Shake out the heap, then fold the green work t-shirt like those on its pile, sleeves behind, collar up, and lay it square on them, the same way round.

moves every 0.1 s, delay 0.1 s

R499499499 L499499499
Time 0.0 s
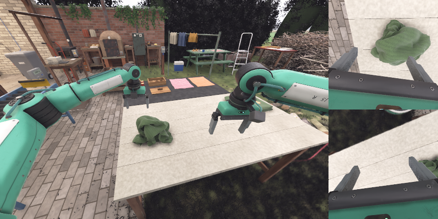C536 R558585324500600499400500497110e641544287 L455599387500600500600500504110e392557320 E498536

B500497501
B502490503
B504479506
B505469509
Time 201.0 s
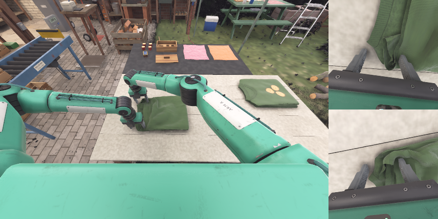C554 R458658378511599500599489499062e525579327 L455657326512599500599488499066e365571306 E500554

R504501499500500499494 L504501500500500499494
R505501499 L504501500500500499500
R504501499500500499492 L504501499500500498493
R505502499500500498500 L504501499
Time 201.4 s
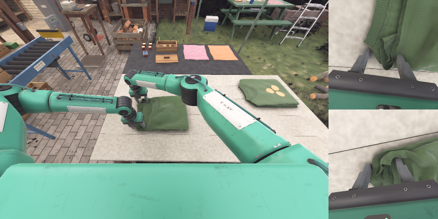C554 R459658378513599500599487499049e526579327 L457657326513599500599487499054e365572306 E500554

R504501498500500498495 L504501499501500499491
R504501499 L505501499501500498500
R504502499500500499494 L503501499500500498495
R505502499500500498500 L504501499500500498500
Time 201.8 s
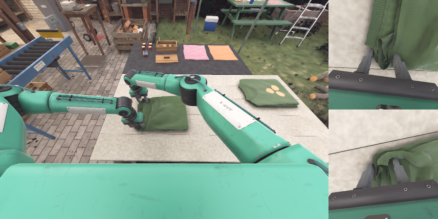C554 R460658378516599500599484499038e525579327 L458657326516599500599484499041e365572306 E500554

R504501499500500498494 L504501500500500498493
R504501499500500498500 L504501500
R504501499500500499494 L503501499500500500494
R504501499 L504501499
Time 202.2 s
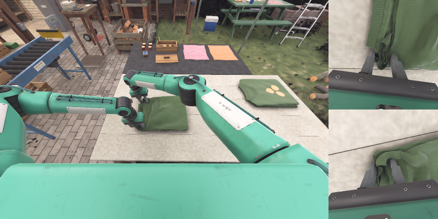C554 R462658378519598500598481499028e524579327 L459657327519598500598481499029e365573306 E500554

R504501499500500501493 L504501499500500500493
R504501499 L504501499
R504501499500500500492 L503501499500500501493
R504501499 L503501499
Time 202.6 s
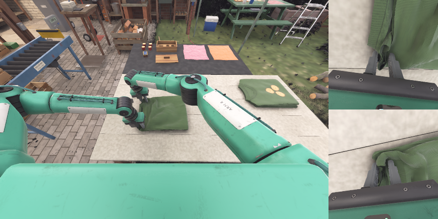C554 R463658378519598500598481499017e526578327 L460657326519598500598481499019e365573306 E500554

R504502498500500500493 L503502499500500500492
R504501498 L503502499
R504502498500500501494 L503502500499500501493
R504502499 L503501500
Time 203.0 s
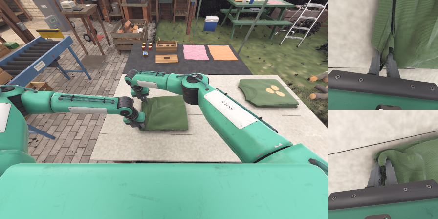C554 R464657378519598500598481499009e527578328 L461656326519598500598481499011e366573307 E500554

R503502499499500500500 L503502499500500501495
L502502499500500500495
R501502498 L500502499500500500495
hold
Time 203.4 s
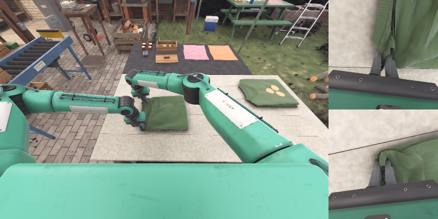C554 R464657378519598500598481499009e528578328 L462656327519598500598481499009e367573308 E500554

hold
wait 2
R502495499 L501496500
R502486499 L502487500
R503477499 L503478499
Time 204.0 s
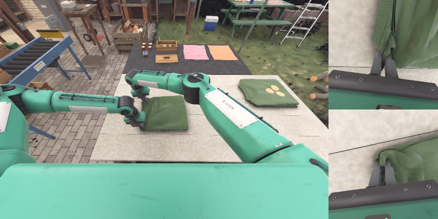C554 R464656378519598500598481499008e528577328 L462655326519598500598481499008e367573307 E500554

R505469498 L504469499
R506466498 L506466499
R508466499500500501500 L509467499500500501500e503483506
R510467499e514480506 L511468499e509482508
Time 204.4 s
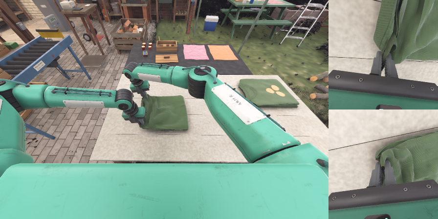C554 R466644378519598500598481499008e533571330 L463643326519598500598481499008e366567307 E500554

R512468499500500502500e517479505 L512468499500500502500e508483510
R512469499 L512468499e510484509
R513469499500500501500 L512468499500500501500
R513469499500500501500 L513469498500500501500
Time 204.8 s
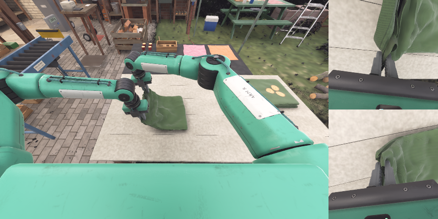C554 R470630378516599500599484499008e541562333 L468630326516599500599484499008e370559311 E500554

R514469499 L514469498500500501500
R516470499500500502500 L516470499500500502500
R518472499500500503500 L518472499
R520473499 L521473499500500502500
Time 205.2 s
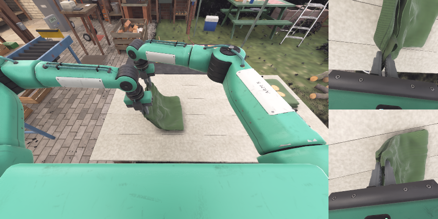C554 R476617378514599500599486499008e550555334 L474616326514599500599486499008e375552315 E500554

R520473498499500502500e521486500 L521473499500500503500e524480513
R520473498500500503500e523484499 L520474498500500503500
R521474499500500503500 L521473498500500502500
R522474499 L522474499500500502500
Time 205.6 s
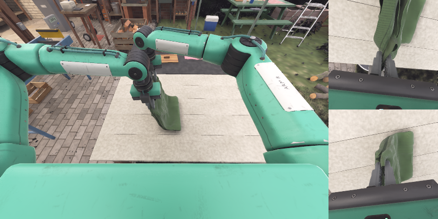C554 R484605377510599500599490499008e560548334 L482605326510599500599490499008e385544321 E500554

R522474499500500502500 L522475499500500502500
R523475499500500503500 L523476498500500502500
R524477499 L524477498500500502500
R526478499500500502500 L525478498500500503500
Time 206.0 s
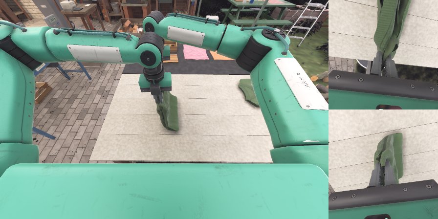C554 R493594377507600500600493499008e571544333 L491594326507600500600493499008e396537325 E500554

R525479498500500503500 L526479499500500503500
R525479499e522493494 L526479498500500502500
R524478499500500502500e519490494 L524478498500500502500
R521475498500500502500 L521475498500500502500
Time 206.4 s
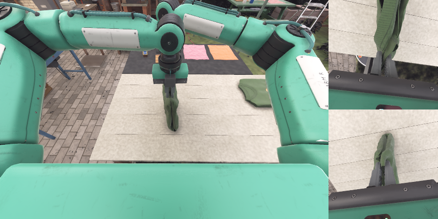C554 R504585377503600500600497499008e581541330 L502584326503600500600497499008e409530328 E500554

R519473499 L518474498
R515474499499500501500 L515475498500500501500
R511477499 L511478499e515486497
R508483499500500501500 L508482499
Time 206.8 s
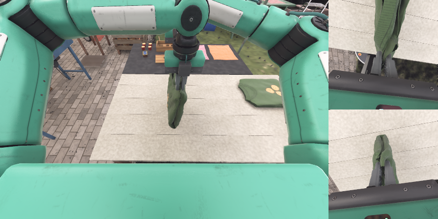C554 R513574377501600500600499499008e588536328 L511574326500600500600500499008e418524328 E500554

R506488499 L505488499
R502493499 L502493499501500501500
hold
R499499498 L499499499500500500500
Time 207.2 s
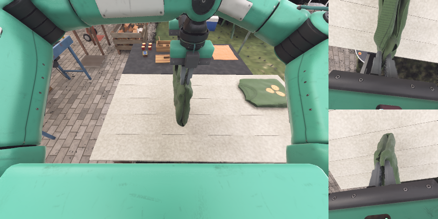C554 R516569377500600500600500499008e590534327 L513568326500600500600500499008e422520327 E500554

hold
hold
hold
R498499499 L499500498
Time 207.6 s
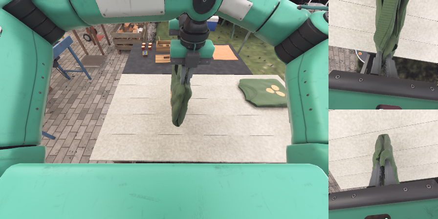C554 R516569377500600500600500500008e590534327 L513568326500600500600500499008e422520327 E500554

hold
R498499499 L498499499
hold
hold
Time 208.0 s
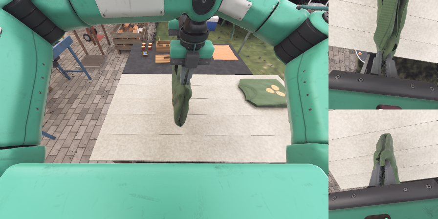C554 R515569377500600500600500500008e590534327 L513568326500600500600500499008e422520327 E500554

hold
hold
hold
hold
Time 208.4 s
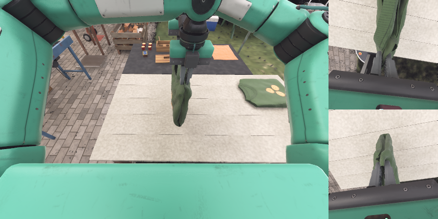C554 R515569377500600500600500500008e590534327 L513568326500600500600500499008e421520327 E500554

hold
hold
hold
hold
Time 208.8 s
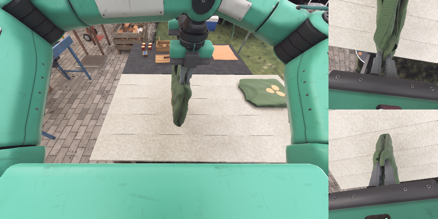C554 R515569377500600500600500500008e590534327 L513568326500600500600500499008e422520327 E500554

hold
hold
R503499499500504500500 L496499500500503500500
R506499499500508500500 L493499502500507500500
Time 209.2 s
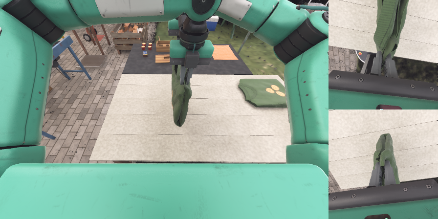C554 R515569377500600500600500499008e590534327 L513568326500600500600500498008e422520327 E500554

R510499500500512500500e507499497 L489499504500512500500
R512499501501515500500e507497497 L485499506500516500500
R514498501501517500500e510500496 L484499507500517500500
R514498500500517500500e508500497 L484499508500517501500
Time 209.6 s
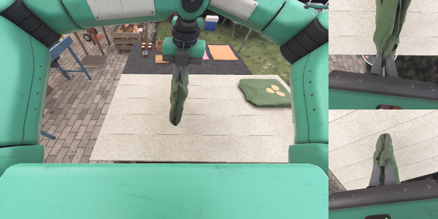C554 R520569378500600500598500479008e593534325 L508568328500600500598500479008e417523327 E500554

R513499498500517500500 L486500509500517501500
R513499497500517500500 L486499510500516500500
R513499497500517500500 L486499510501517500500
R512499497500517500500 L486499511501517500500
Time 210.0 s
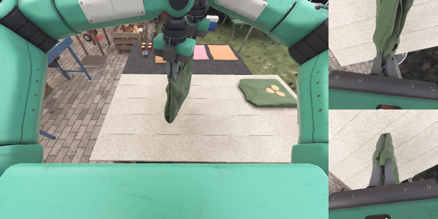C554 R526569378499600500589501454008e598533323 L502568333500600500589500455007e412526327 E500554

R511499495500517500500 L487499512500517500500
R511498494500516500500 L488499513500517500500
R511498493500516500500e509498495 L488500514500517500500
R510499493500517500500e509496494 L488499514500517500500
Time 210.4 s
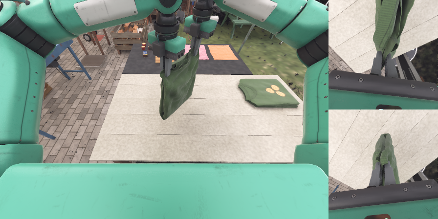C554 R532569376499600500575501433007e603534321 L496568339500600500574500433007e407530327 E500554

R509499492500517500500 L489499515501517500500
R508499492500517500500 L491499516501517500500
R507499491500517500500 L492499516500517500500
R507499491500517500500 L492499517500517500500e497504500
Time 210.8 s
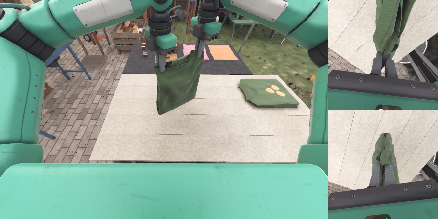C554 R536569373499600500555501416007e607533318 L492568346500600500555500416007e404533327 E500554

R506499490500517500500 L492499517500517500500e498495498
R505498490500517500500 L494499517501517500500e499491497
R503498489500516500500 L495499517501516500500e502497500
R503499489500516500500 L495499518500517500500e503503502
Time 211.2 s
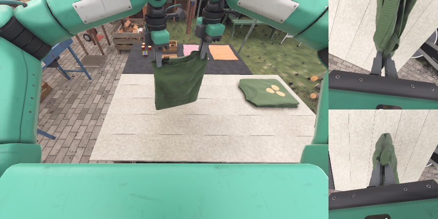C554 R538569369499600500531501405007e611532316 L489568355500600500532500405007e403532326 E500554

R502499489500517500500 L496500519500517500500
R501499489500517500500 L498500518501517500500
R500499489500517499500 L499499518501517500500
R499499489500517500500 L499499518500517500500
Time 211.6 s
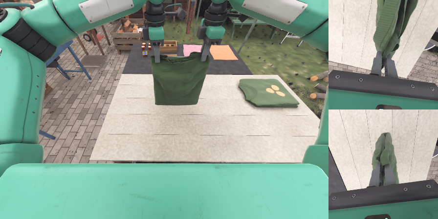C554 R539569365499600500506500400007e614531313 L488568363500600500507500400007e404533327 E500554

R498499489500517500500e502495497 L500499518500517500500
R498498489500516500500 L501499518501517500500
R496498488500516500500 L502499518501517500500
R495499489500517500500 L503500518500517500500
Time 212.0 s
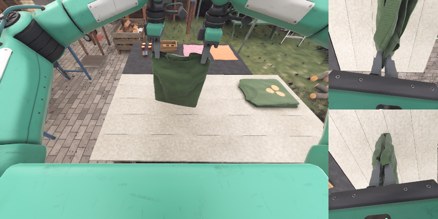C554 R538569360499600500481500402007e616530312 L488568372500600500481500402007e408535329 E500554

R494499490500517500500 L504500518500517500500
R493499490500517500500 L505500517500517500500
R492499490500517500500 L506499516501517500500
R492499490500517500500e496494500 L506498516501517500500
